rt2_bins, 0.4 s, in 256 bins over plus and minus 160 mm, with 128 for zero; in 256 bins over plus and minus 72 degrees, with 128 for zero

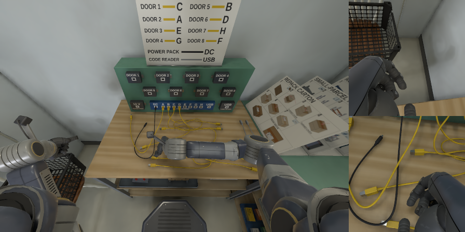R 385 94 72, -13 53 -84, 95 -19 -26, 11, tips 17 28 106, 18 65 108, 7 43 75, -10 40 66, -21 39 60. L 388 472 173, 72 -22 -66, 10 -91 41, 14, tips 17 -26 107, 17 -67 108, 6 -44 74, -10 -40 66, -21 -39 60. Base. Head 0 48. Camera 112 2 646, 67 0 -74, 1 -100 0

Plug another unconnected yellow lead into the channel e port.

0 109 145 108 116 119 141 225 128 128 128 128 128 128 128 128 128 128 128 128 128 128 128 128 128 128 128 128 128 217 128 128 128 128 128 128 128 128 128 128 128 128 128 128 128 128 128 128 128 128
